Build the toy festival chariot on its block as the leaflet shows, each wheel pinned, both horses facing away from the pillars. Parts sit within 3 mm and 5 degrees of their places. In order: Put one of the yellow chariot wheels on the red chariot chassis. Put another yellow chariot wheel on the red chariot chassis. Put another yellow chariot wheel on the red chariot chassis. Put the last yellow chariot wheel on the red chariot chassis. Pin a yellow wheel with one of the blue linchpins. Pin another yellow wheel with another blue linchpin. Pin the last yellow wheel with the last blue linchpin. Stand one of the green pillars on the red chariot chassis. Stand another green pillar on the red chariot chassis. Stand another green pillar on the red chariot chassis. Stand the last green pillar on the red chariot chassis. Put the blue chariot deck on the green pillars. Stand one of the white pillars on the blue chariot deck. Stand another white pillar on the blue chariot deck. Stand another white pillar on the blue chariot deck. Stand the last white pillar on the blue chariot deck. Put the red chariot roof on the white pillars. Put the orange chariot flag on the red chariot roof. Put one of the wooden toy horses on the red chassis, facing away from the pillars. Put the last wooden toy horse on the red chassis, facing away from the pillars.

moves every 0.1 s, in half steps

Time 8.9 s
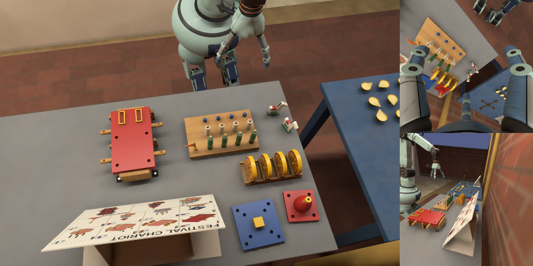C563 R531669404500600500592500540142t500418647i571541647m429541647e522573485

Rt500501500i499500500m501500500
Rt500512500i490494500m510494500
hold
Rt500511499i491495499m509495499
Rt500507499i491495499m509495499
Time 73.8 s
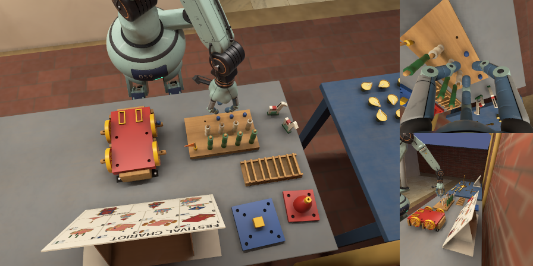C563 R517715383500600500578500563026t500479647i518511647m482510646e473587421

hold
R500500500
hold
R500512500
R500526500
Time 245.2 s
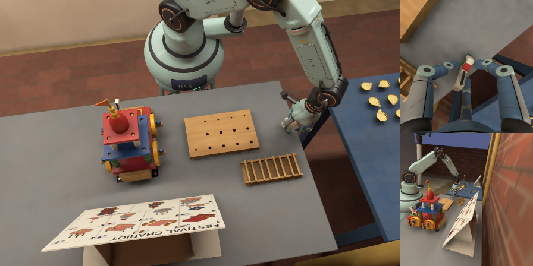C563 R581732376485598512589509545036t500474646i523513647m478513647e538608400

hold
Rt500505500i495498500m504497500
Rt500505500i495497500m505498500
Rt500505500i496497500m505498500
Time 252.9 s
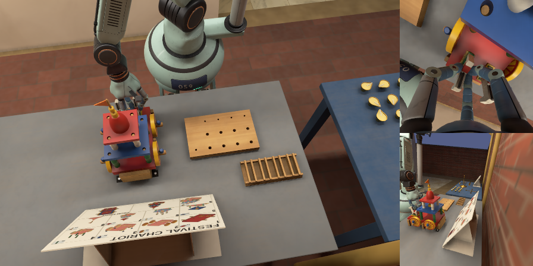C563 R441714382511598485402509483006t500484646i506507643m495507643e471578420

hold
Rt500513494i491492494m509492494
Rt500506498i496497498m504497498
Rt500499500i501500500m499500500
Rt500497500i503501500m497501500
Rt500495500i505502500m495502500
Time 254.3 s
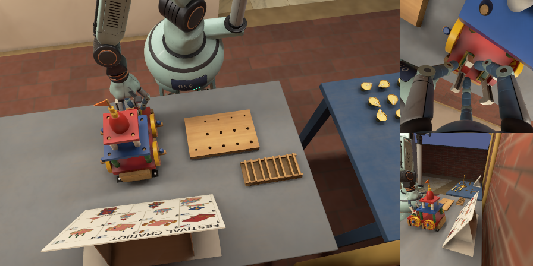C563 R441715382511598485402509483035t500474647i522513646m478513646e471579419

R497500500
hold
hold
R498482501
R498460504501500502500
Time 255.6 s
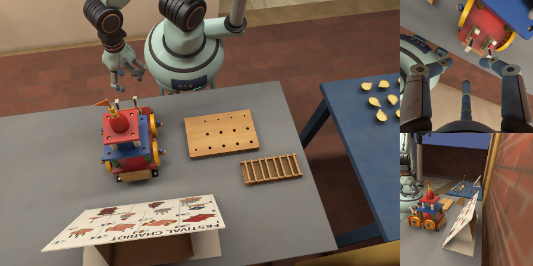C563 R439689394500600499401500483058t500463647i532519646m468518647e491573440

hold
R499500498
hold
B499505500
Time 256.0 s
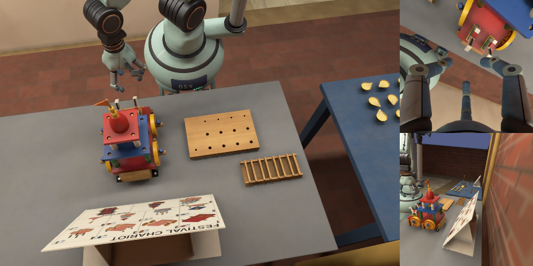C563 R439689394500600500401500484060t500462647i533519646m467519647e491573440

B496513500
B494519500
B494521500
B496516500
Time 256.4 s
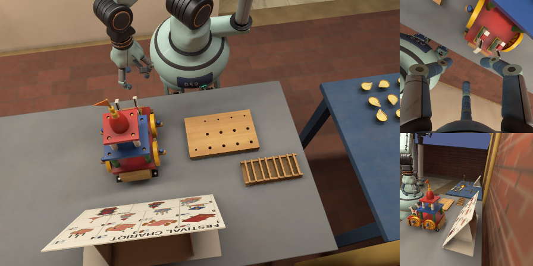C563 R446689398500600500401500484060t500462647i533519646m467519647e497573443

hold
hold
hold
hold
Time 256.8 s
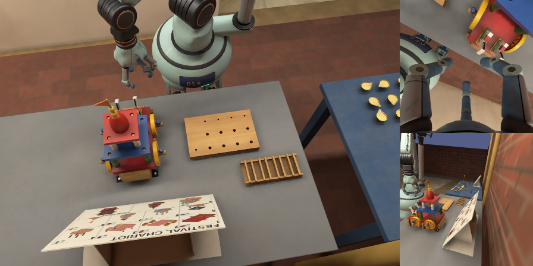C563 R447690398500600500401500484060t500462647i533519646m467519647e499573444

hold
hold
hold
R495508491493500498500t500506500i495497500m505497500
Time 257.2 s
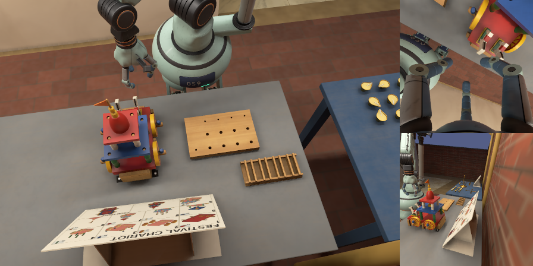C563 R447689398500600500401500484060t500462647i533519646m467519647e499573444

R493514481488500494500t500504500i498499500m502499500
R490520475484502492500t500505499i494496499m507496499
R488524471481502492500t500504500i497498500m504498500
R487524470478500492500t500505500i497498500m504498500
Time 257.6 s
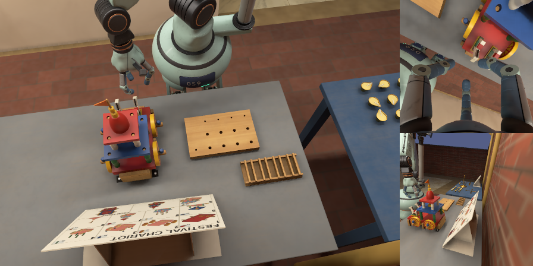C563 R445694392505599489401503484048t500468646i528516646m473516646e494574439

R487524470478500492500i497498501m503498501
R487524470478502492500t500504500i497498500m504498500
R488522471478502492500i496498500
R489520476482500493500t500504499i495497498m505497498
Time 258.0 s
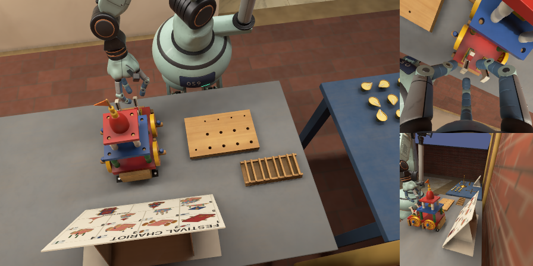C563 R442699385512596473402508484039t500473646i525514646m476514647e486575433

R493514481486500495500t500510497i488493496m512493495
R496508488t500502499i498499499m503498499
Rt500497501i502501502m497502502
hold
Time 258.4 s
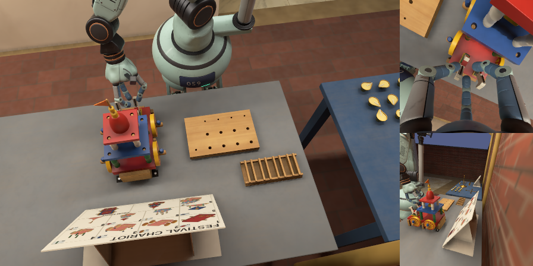C563 R441701383514594468402509484025t500478645i518511644m483510644e482576430

hold
R500516503
R500534503
R500544500
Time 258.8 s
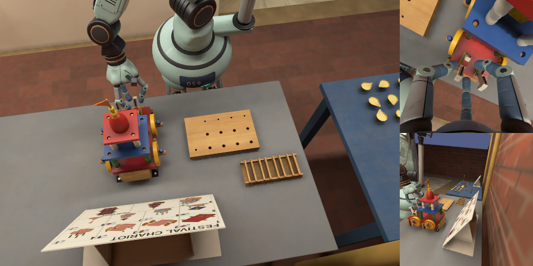C563 R441705383514594468402509484036t500474646i522513647m478513647e480577428

R499546498
R500538500
R501528502
R501514502
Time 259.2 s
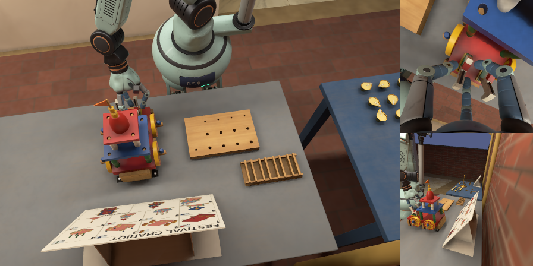C563 R441713383514594468402509484036t500474646i522513647m478513647e473579423

R500504500
hold
Rt500505500i495497500m505497500
hold
hold
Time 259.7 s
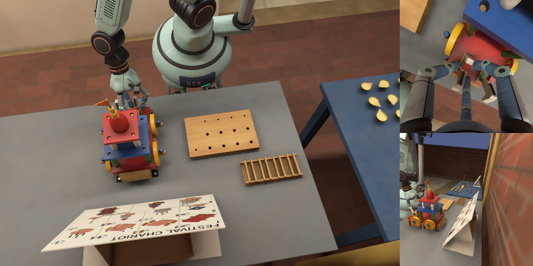C563 R441714383514594468402509484032t500476646i521512647m479512647e473580423

Rt500505500i495497500m505497500
Ri495497500m505497500
Rt500504500i495497500m505497500
Rt500505500i495497499m505497499
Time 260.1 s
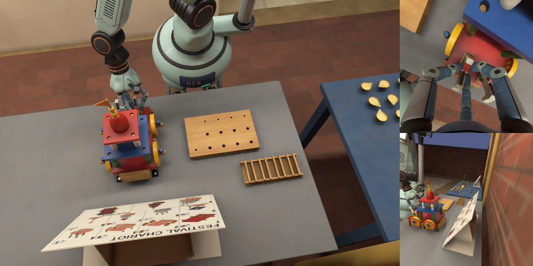C563 R441714383514594468402509484018t500482647i514508647m486509647e473580423

Rt500499500i495497500m505497500
Rt500499500i499500500m505497500
Rm505496500
Rm506496499
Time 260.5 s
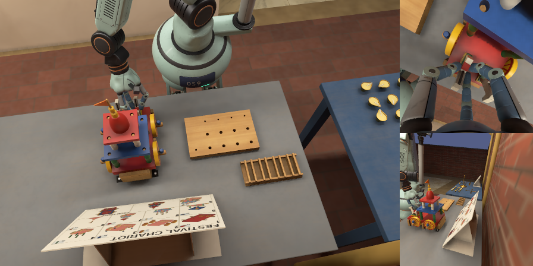C563 R441714383514594468402509484014t500480647i512507647m490507648e473580423

Rm506496499
Rt500505498i495497498m505496497
Rt500511495i488493493m510492492
Rt500516493i482489489m516489487
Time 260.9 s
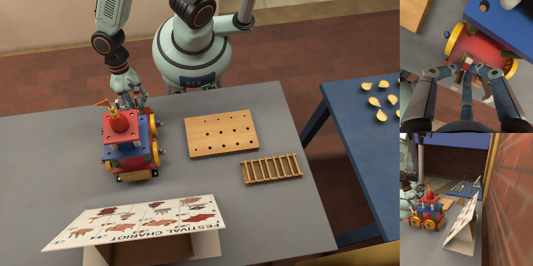C563 R441714383514594468402509484008t500481647i509506646m495505646e473580423

Rt500516492i483490489m516488487
hold
hold
hold
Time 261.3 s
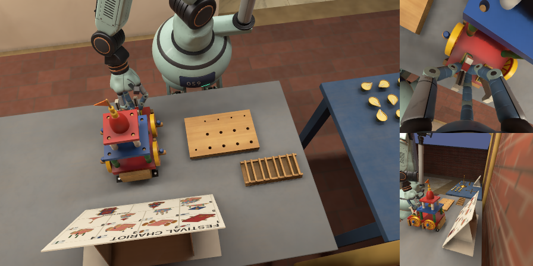C563 R441714383514594468402509484006t500482646i507505645m496505646e473580423

R497498502502500496500
R496496505502500493500
R496498505
R498498504503500498500
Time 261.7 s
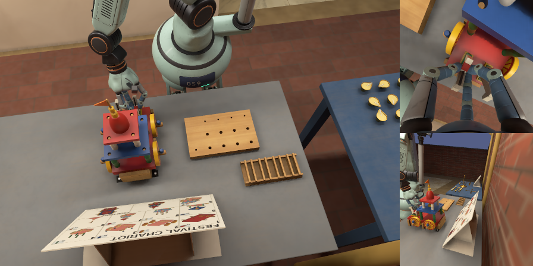C563 R440713384516594469402512484006t500482646i507505645m496505646e472580423

R500498503504500499500
R501500502507500499500
R500502500510500500500
R500502497511500501500
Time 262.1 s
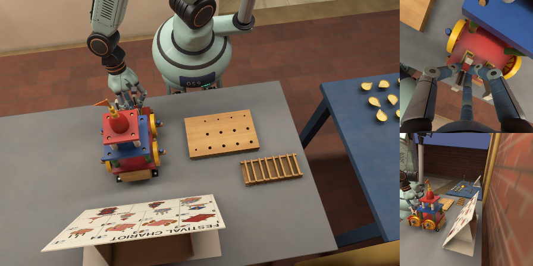C563 R440713384517595473402513485006t500482646i507505645m496505646e472580422

R502502496511500501500
R501502494511500501500
R501504494510500503500
R501504494508500501500
